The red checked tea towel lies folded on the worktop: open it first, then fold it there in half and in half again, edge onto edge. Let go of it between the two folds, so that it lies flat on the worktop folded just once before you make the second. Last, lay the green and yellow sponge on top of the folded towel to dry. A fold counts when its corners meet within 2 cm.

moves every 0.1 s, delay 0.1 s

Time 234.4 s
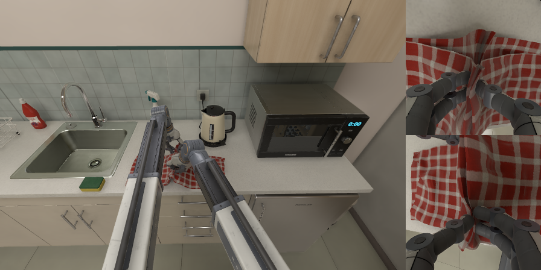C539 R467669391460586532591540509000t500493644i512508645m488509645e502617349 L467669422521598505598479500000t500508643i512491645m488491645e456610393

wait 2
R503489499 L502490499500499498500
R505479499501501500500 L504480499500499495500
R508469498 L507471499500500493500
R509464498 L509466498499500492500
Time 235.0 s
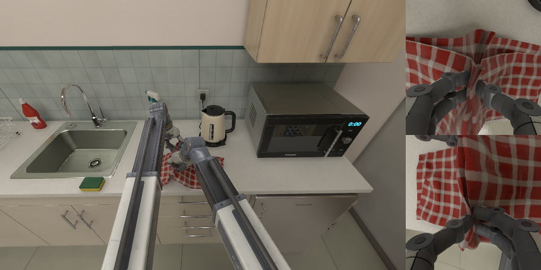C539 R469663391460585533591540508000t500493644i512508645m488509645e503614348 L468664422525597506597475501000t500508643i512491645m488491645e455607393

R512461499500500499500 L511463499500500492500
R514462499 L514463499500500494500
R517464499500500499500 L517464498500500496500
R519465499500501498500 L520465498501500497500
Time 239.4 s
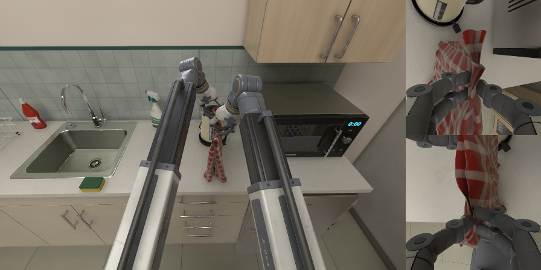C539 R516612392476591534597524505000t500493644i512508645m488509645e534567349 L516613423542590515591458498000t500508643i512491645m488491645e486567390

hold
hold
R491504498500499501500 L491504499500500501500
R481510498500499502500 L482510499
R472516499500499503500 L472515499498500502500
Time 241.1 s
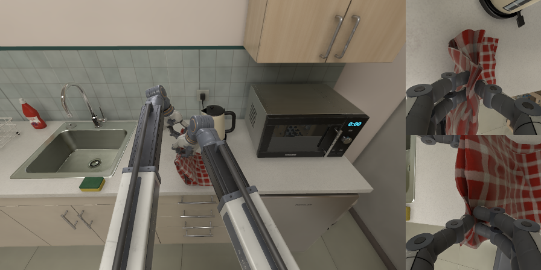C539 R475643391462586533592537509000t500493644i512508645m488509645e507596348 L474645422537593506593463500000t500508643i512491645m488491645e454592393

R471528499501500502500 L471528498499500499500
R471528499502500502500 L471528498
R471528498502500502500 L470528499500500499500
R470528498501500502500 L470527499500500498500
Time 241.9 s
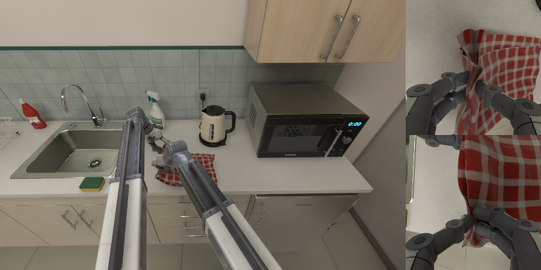C539 R449668391458583536590542510000t500493644i512508645m488509645e488618347 L449670422541591505591459500000t500508643i512491645m488491645e430614394

R469524499502500502500 L468524499500500498500
R472521498 L471520498
R476517498501500501500 L476517498500500499500
R482512499501500501500 L483512499500500499500
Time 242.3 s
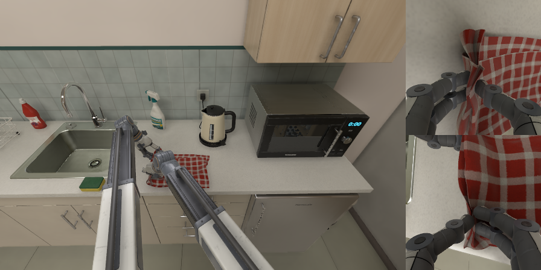C539 R436679390456582538590543511000t500493644i512508645m488509645e478628347 L435680422544590505590456501000t500508643i512491645m488491645e417624395

R488509499501500501500 L488509499
R494504499 L494503499
hold
L500498499
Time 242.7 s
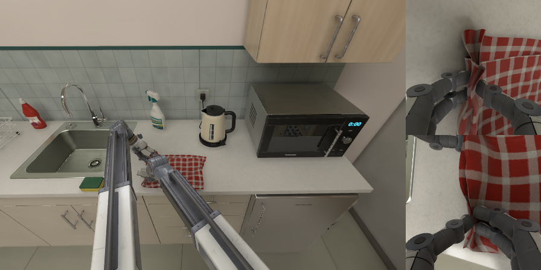C539 R430684390455581539589544511000t500493644i512508645m488509645e473632347 L430685422545589504589455501000t500508643i512491645m488491645e411628395

hold
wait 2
L502498499
R502498499
L502498499
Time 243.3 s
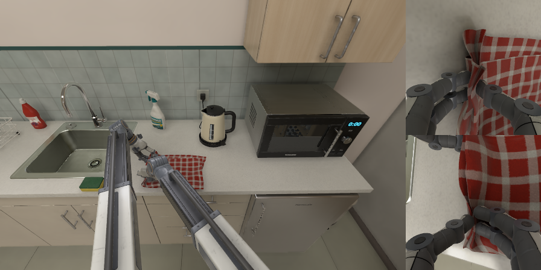C539 R430684391455581539589544511000t500493644i512508645m488509645e473632347 L430685422545589504589455501000t500508643i512491645m488491645e411628395

L501498499500500499500
hold
hold
hold
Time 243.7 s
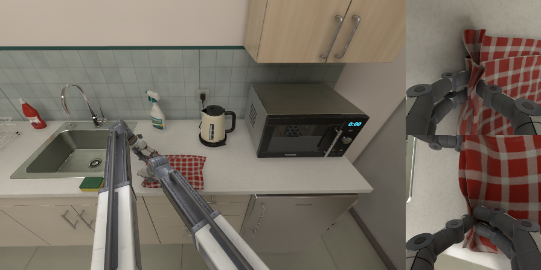C539 R431684391455581539589544511000t500493644i512508645m488509645e473632347 L430685422545589504589454501000t500508644i512491645m488491645e411628395

L501498499
R501498499t500514493i500489496m500488495 L501499499t500486493i500512495m500511495
R501497499t500504497i500497498m500496498 L501500499t500495497i500504498m500503498
R500497499t500491501i500508501m500507501 L500501499t500508501i500493501m500492501
R498497499t500486502i500512501m500512501 L498501499t500513502i500489501m500488501
R495497499i500511502 L495500499t500513502i500489501m500488501
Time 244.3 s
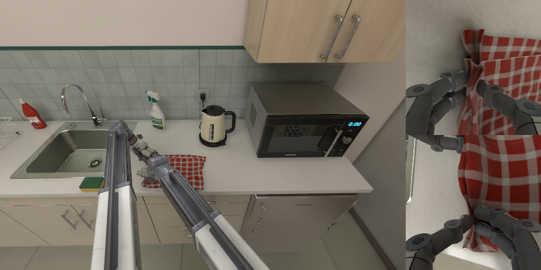C539 R430683391455581539589544511005t500489644i512511645m488511645e473632347 L430686422545589504589454501007t500512644i512488646m488488645e411628395

R493497499t500489501i500510501m500510501 L493499499t500511501i500490501m500490501
R491497499t500493500i500507500m500507500 L491498499t500507500i500493500
R491496499t500494500i500507500m500506500 L491498498t500506500i500494500m500495500
R491496499t500494500i500507500m500507500 L492497498t500506500i500494500m500494500
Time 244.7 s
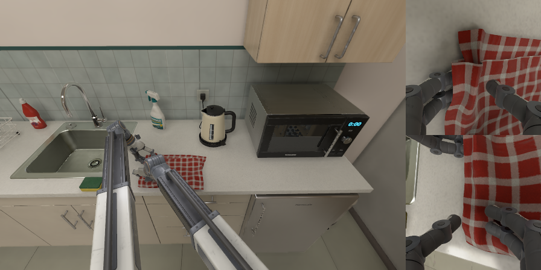C539 R427683391455581539589544511031t500475645i512523646m488523646e470631347 L426686422545589504589454501031t500525645i512477646m488477647e409629395

R491497499m500505500 L492498499
R491497499 L491498499
R491497499 L491498498
R493492499 L490492498501500501500
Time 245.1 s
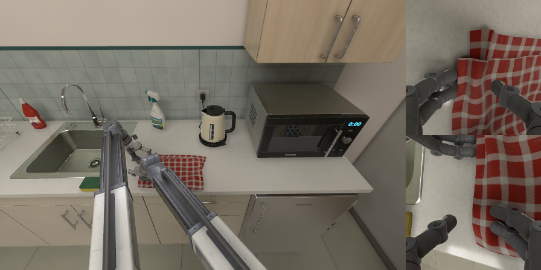C539 R423682391455581539589544511041t500470645i512529646m488529647e467631348 L422686421545589504589454501041t500530645i512472647m488471647e405629395

R496483499 L488481499502500502500
R506475500500500500500 L486471499503499504500
R519471503500500499500 L484466498504499507500
R533473506500501498500 L486469498505499508500
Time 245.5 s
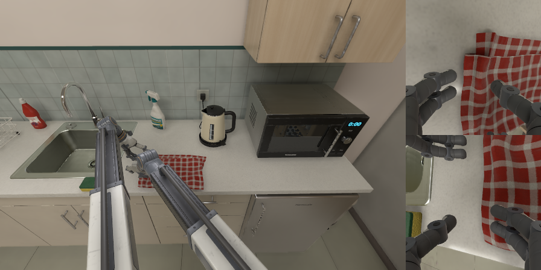C539 R423675391456581539589544511042t500470645i512529646m488529647e465626348 L417678421542591507591458500042t500530645i512472647m488471647e402623394

R543480508500501497500 L491477498506498509500
R549486510500501497500 L495484498507498508500
R551490511500500497500 L499487498507499508500
R551492511499500497500 L499489498506499507500
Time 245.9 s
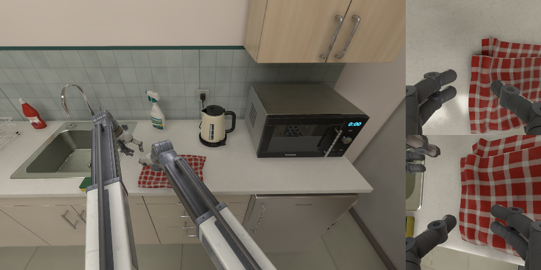C539 R441668395459583539591540510042t500470645i512529646m488529647e478618350 L412669421530594516595469499042t500530645i512472647m488471647e404613389

R550494511499501497500 L500491498505499506500
R550495513499501496500 L501492498505499505500
R550497513499501496500 L502493497505499505500
R550498514499501496500 L502494497504499504500
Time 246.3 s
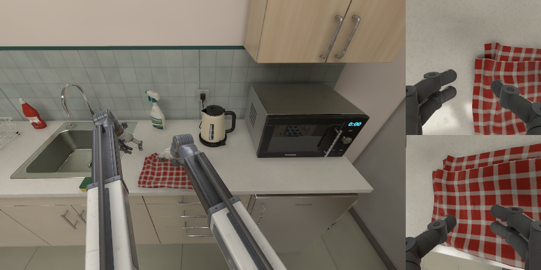C539 R462666401464585538593536509042t500470645i512529646m488529647e494615354 L412666421522595524597478498042t500530645i512472647m488471647e408610384

R550499515499500496500 L502494497504499503500
R550500516498500496500 L503495497503499503500
R550501516498501496500 L503496496503499503500
R549502515498501496500 L503496496503499502500
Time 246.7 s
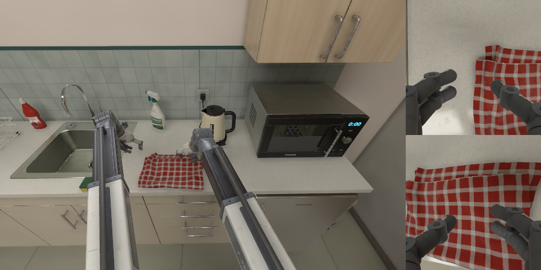C539 R483666408468588536595531507042t500470645i512529646m488529647e509614361 L412665420517594529598483499042t500530645i512472647m488471647e411608380

R549502515499500496500 L503496496503499502500
R546502514499500496500 L503496496503500502500
R540501513499501497500 L503497496502500501500
R531501510499501497500 L502497497502500501500
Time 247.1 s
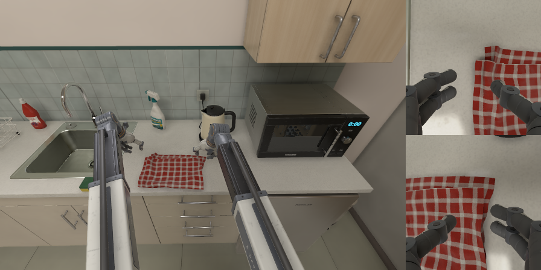C539 R503668414473590535596526506042t500470645i512529646m488529647e523614368 L413664419514593533599486499042t500530645i512472647m488471647e414608376

R523500507499500498500
R515500504 L501498498
R507499501
hold
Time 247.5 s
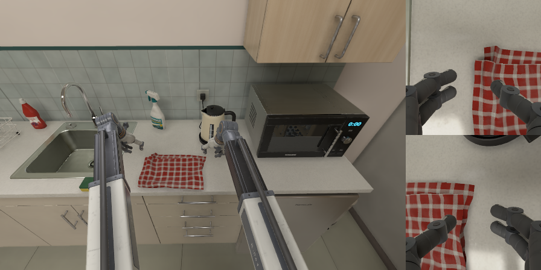C539 R511668418475591533597524506042t500470645i512529646m488529647e530614372 L413663419513593534599486498042t500530645i512472647m488471647e415608374

hold
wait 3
R499498498
hold
hold
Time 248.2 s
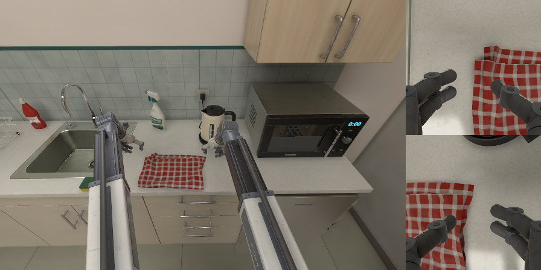C539 R511668417475591534597524506042t500470645i512529646m488529647e530614372 L413664419513593534599486498042t500530645i512472647m488471647e415608374

hold
R496503504500501499500
R491507509501501499500
R485511515502502499500
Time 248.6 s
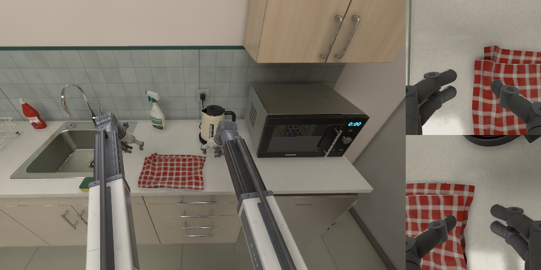C539 R510670419476591534597523505042t500470645i512529646m488529647e529615373 L413663419513593534599486498042t500530645i512472647m488471647e415608374

R482513517503502499500
R480514518503502499500
R481514518502502499500
R482515517502502499500
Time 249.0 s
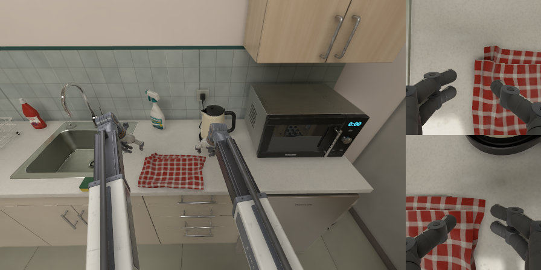C539 R502675426479590537598522503042t500470645i512529646m488529647e522620378 L414664419513593534599486498042t500530645i512472647m488471647e415608374

R485516515502502499500
R489515510502502499500
R494514506
R498512502
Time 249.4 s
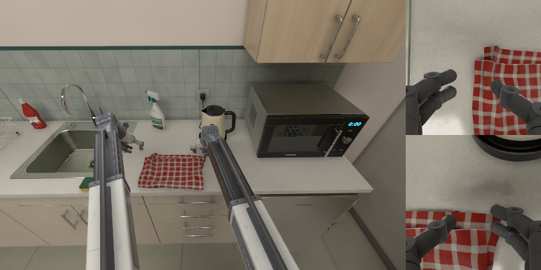C539 R496683432481590540598520501042t500470645i512529646m488529647e515626383 L413664419513593534599486498042t500530645i512472647m488471647e415608374

R499508500 L501498499
R500503498
hold
hold
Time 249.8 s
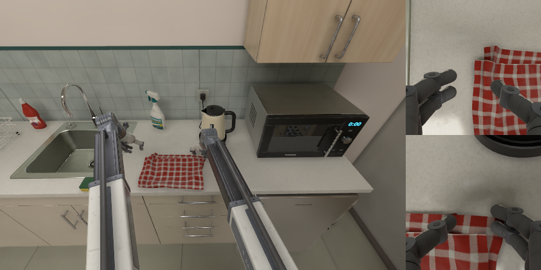C539 R496686433481590540598520501042t500470645i512529646m488529646e514630384 L414663419513593534599486498042t500530645i512472647m488471647e415608374

hold
R501499499
R501500499
R501501499
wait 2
Rm500501501
hold
Rm500502501
hold
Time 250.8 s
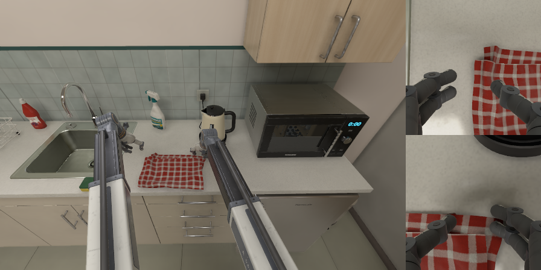C539 R496686433481590540598520501041t500470645i512529646m488528646e514630384 L414663419513593534599486498042t500530645i512472647m488471647e415608375

hold
R499500497
R499500494m500503501
R499500492
R499500491
R498500491m500503501
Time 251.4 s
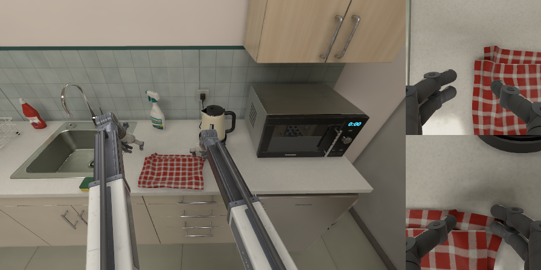C539 R496686431481590540598520501041t500470645i512529646m488528646e514630383 L414663419513593534599486498042t500530645i512472647m488471647e415608374

R498500491
R498500490m500503501
R498500490
R498500491
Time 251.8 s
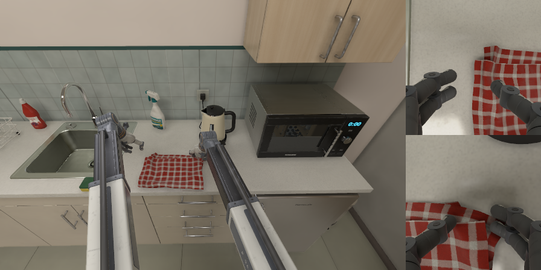C539 R495686428481590540598520501042t500470645i512529646m488529647e513630379 L414663419513593534599486498042t500530645i512472647m488471647e415608374

R499500491m500503501
R499500491
R499500491
R499500492
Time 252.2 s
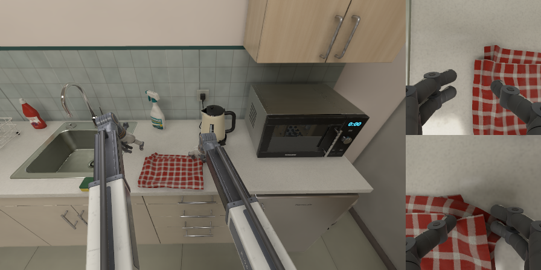C539 R494686425481590540598520501042t500470645i512529646m488529647e513630376 L414663419513593534599486498042t500530645i512472647m488471647e415608374

hold
Rm500502500
hold
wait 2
R500494499 L506502504
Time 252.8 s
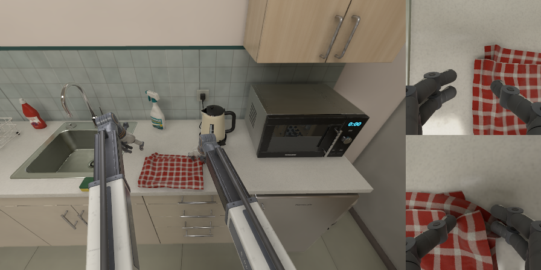C539 R494686423481590540598520501042t500470645i512529646m488530647e512630375 L414663419513593534599486498042t500530645i512472647m488471647e415608374

R500488499 L513506510
R499482501501500501500m500499500 L520510516
R496481504 L523512520501499499500
R489485510502500500500 L524514521501499497500
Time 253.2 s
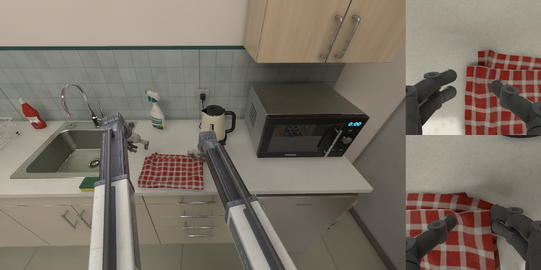C539 R493681424481589541598521501043t500470645i512529646m488531647e512627375 L419667424514593534599486499042t500530645i512472647m488471647e419610378

R482493515503501500500 L524516521500499496500
R477498519504501500500 L523517520500499495500
R476500520504500501500 L522517519500498495500
R481504517503500501500 L518517515501498495500
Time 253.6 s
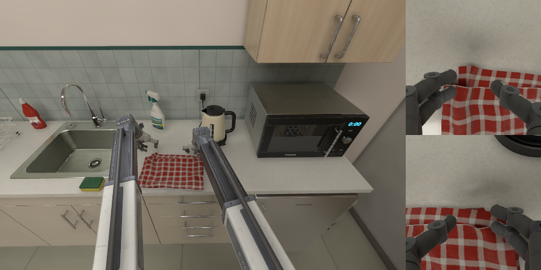C539 R485679431481588544598521501042t500470645i512529646m488530647e506625379 L429675433519592534598480500042t500530645i512472647m488471647e425617387

R487508511 L513516510
R494510505502500500500 L506514504500500498500
R498509501 L503511501500500499500
R501506499 L501506499
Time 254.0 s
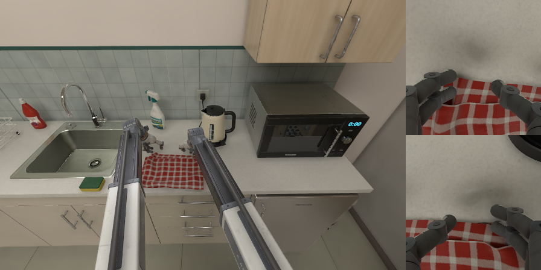C539 R480683435481586547598521502042t500470645i512529646m488530647e501628383 L434682437522591535597476502042t500530645i512472647m488471647e427623391

hold
hold
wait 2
R503497502 L500500499
R505497506 L500503499
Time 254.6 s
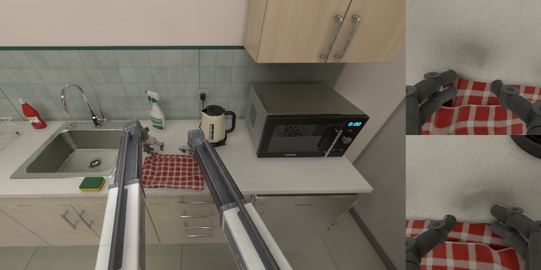C539 R481684435481586547598521502042t500470645i512529646m488530647e501630383 L434683437522591535597476502042t500530645i512472647m488471647e427625391

R509497507 L500504499
R511499504 L501504499
R510500501 L501502499
R507502499 L501502499
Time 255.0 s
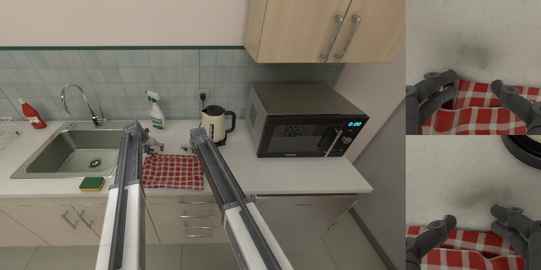C539 R484684438481586547598521502042t500470645i512529646m488530647e504630386 L434685437522591535597476502042t500530645i512472647m488471647e427627391

R504502499 L500501499
R502502499 L500500499
hold
L501499498
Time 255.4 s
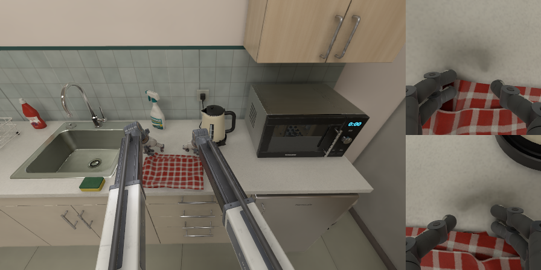C539 R485685438481586547598521502042t500470645i512529646m488530647e505631386 L434686437522591535597476502042t500530645i512472647m488471647e427628391

hold
hold
hold
R500500499 L500500499
R500501499 L500501499
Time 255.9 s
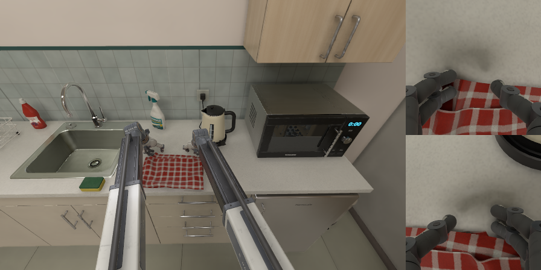C539 R486686438481586547598521502042t500470645i512529646m488530647e505631386 L434687437522591535597476502042t500530645i512472647m488471647e427628391

hold
L500500499
hold
R500500499 L501501499
hold
L501500499m500498501
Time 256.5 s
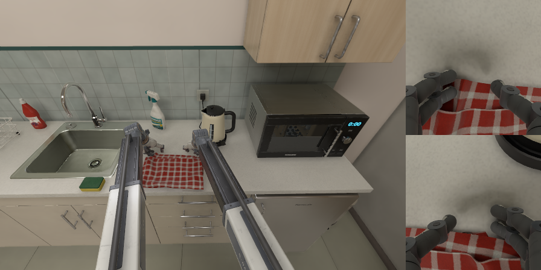C539 R485686438481586547598521502042t500470645i512529646m488529647e505632386 L433687437522591535597476502041t500530645i512472647m488472646e427629392

Rm500499500
hold
Lm500497501
hold
R500500498
R500500496
R500499494 Lm500496501
R500499492m500501500
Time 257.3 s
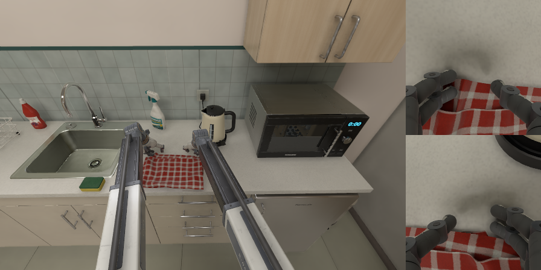C539 R486686438481586547598521502041t500470645i512529646m488528646e505632386 L434687437522591535597476502041t500530645i512472647m488472646e427629392

R500499491 Lm500496502
R500499492
R499498493m500502501 Lm500496502
R497497496 Lm500495501
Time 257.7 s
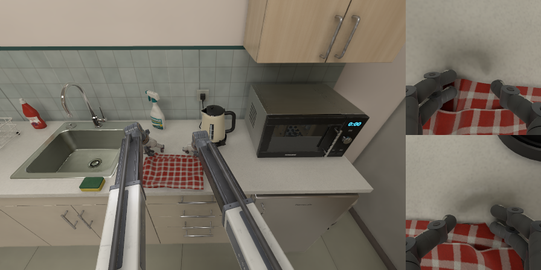C539 R485686435481586547598521502041t500470645i512529646m488528646e505632383 L434687437522591535597476502041t500530645i512472647m488472647e427629392

R494496499
R491496502
R490497502
R491498502m500499499 Lm500495501
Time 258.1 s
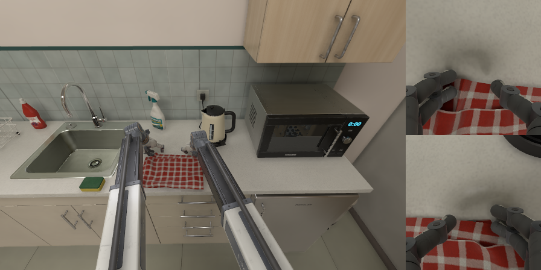C539 R483685435481586547598521502042t500470645i512529646m488530647e503631382 L434687437522591535597476502041t500530645i512472647m488472647e427629392

R494499502
R497500501 Lm500494501
R499502500
hold
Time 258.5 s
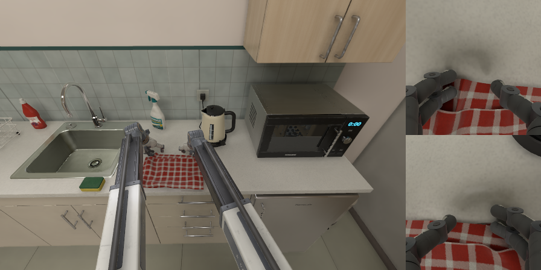C539 R480685436481586547598521502042t500470645i512529646m488529646e501631383 L434687437522591535597476502041t500530645i512472647m488472647e427629392

hold
Rm500501501
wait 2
R500497500 Lm500494501
R501496501
R501496502m500501501
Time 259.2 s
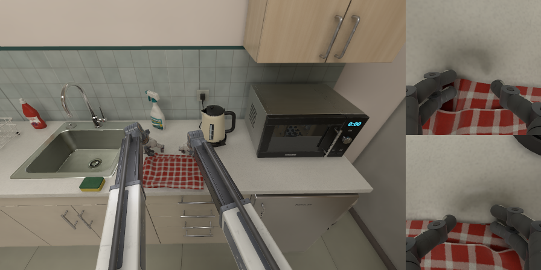C539 R480686436481586547598521502042t500470645i512529646m488529647e500631384 L434687437522591535597476502042t500530645i512472647m488471646e427629392

R502498502m500501500
R502501501m500500499
R501503500m500499499
R501502500
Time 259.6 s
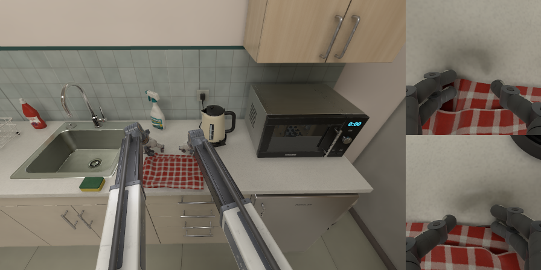C539 R481685437481586547598521502042t500470645i512529646m488529647e501631384 L434687437522591535597476502042t500530645i512472647m488471646e427629392

Lm500493502
R500500499
Rm500501501
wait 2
Rm500502501
hold
Lm500494501
R503500500
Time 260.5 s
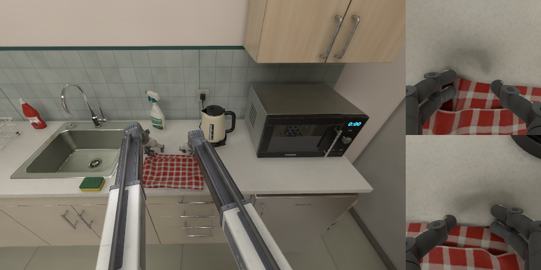C539 R481686437481586547598521502041t500470645i512529646m488528646e501632385 L434687437522591535597476502042t500530645i512472647m488471647e427629392

R506500500m500502501
R509500500m500503501
R509500500
R509500500m500505501
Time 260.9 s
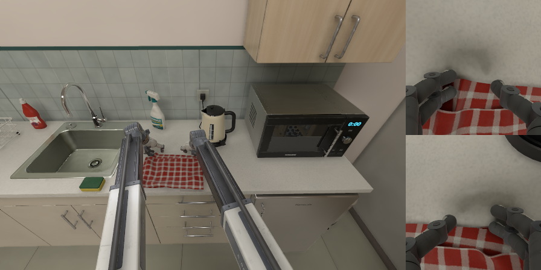C539 R483686437481586547598521502041t500470645i512529646m488527646e503632385 L434687437522591535597476502042t500530645i512472647m488471647e427629392

R508500500
R509500500
R508500500m500506501
R506500500 Lm500493501
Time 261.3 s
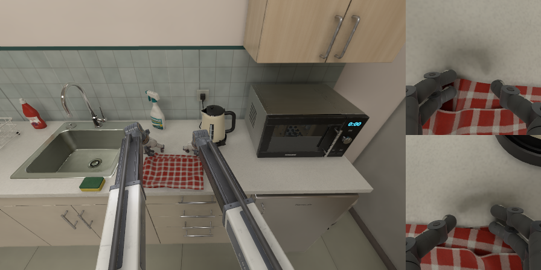C539 R486686437481586547598521502041t500470645i512529646m488527646e505632385 L434687437522591535597476502042t500530645i512472647m488471647e427629392

Rm500507501
hold
hold
Rm500507501
Lm500494501
Rm500508502
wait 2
R500498499
R499495499
